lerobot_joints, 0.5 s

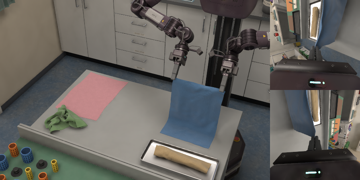R joints 24 46 -54 122 -21 -71 -4, 499 -123 1096, 70 0 -71, 71 0 70, 1. L joints 50 45 -75 119 -49 -69 36, 500 105 1096, 70 0 -72, -72 0 -70, 2. Torso joints 944. Base. Camera 1772 272 2069, -71 -33 -62, -41 91 -1
{"right_j1.pos": 23.9, "right_j2.pos": 46.4, "right_j3.pos": -53.6, "right_j4.pos": 121.9, "right_j5.pos": -21.2, "right_j6.pos": -71.3, "right_j7.pos": -4.2, "right_grip.pos": 1, "left_j1.pos": 50.0, "left_j2.pos": 45.0, "left_j3.pos": -75.0, "left_j4.pos": 118.7, "left_j5.pos": -49.1, "left_j6.pos": -68.5, "left_j7.pos": 36.2, "left_grip.pos": 2, "t1.pos": 944.3, "forward.pos": 0.0, "left.pos": 0.0, "turn_left.pos": 0.0}

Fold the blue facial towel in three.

{"right_j1.pos": 17.0, "right_j2.pos": 46.6, "right_j3.pos": -53.4, "right_j4.pos": 122.6, "right_j5.pos": -23.0, "right_j6.pos": -71.6, "right_j7.pos": -2.3, "right_grip.pos": 1, "left_j1.pos": 43.5, "left_j2.pos": 44.6, "left_j3.pos": -75.1, "left_j4.pos": 119.1, "left_j5.pos": -51.8, "left_j6.pos": -69.0, "left_j7.pos": 38.6, "left_grip.pos": 0, "t1.pos": 944.3, "forward.pos": 0.1, "left.pos": 0.0, "turn_left.pos": 0.0}
